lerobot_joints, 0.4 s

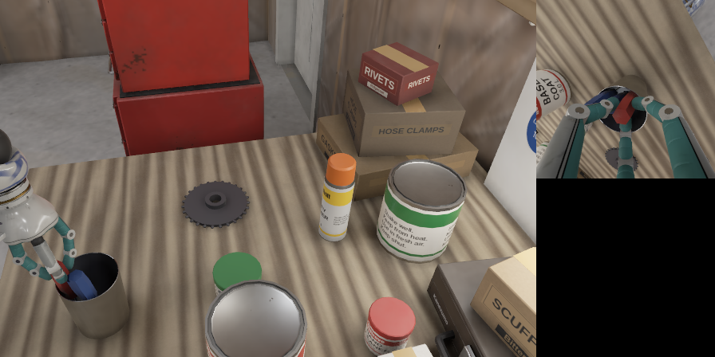R joints 31 6 -33 35 -102 -37 -114, 389 -492 172, -18 -17 -97, 90 36 -23, 21, tips 0 -19 147, 16 10 148, -16 9 148. Torso joints 772. Camera -178 -731 815, 74 -17 -65, -22 -98 1
{"j1.pos": 31.2, "j2.pos": 6.2, "j3.pos": -32.5, "j4.pos": 35.3, "j5.pos": -101.8, "j6.pos": -36.9, "j7.pos": -114.1, "grip.pos": 15, "thumb_x.pos": 0.0, "thumb_y.pos": -19.0, "thumb_z.pos": 147.4, "index_x.pos": 16.2, "index_y.pos": 9.6, "index_z.pos": 148.0, "middle_x.pos": -15.8, "middle_y.pos": 9.1, "middle_z.pos": 147.7, "t1.pos": 771.7}

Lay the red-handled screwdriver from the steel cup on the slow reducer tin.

{"j1.pos": 30.9, "j2.pos": 7.3, "j3.pos": -31.3, "j4.pos": 34.7, "j5.pos": -102.8, "j6.pos": -38.4, "j7.pos": -111.4, "grip.pos": 3, "thumb_x.pos": 0.0, "thumb_y.pos": -3.8, "thumb_z.pos": 139.9, "index_x.pos": -3.2, "index_y.pos": -2.3, "index_z.pos": 136.0, "middle_x.pos": 3.7, "middle_y.pos": -1.5, "middle_z.pos": 135.8, "t1.pos": 771.7}
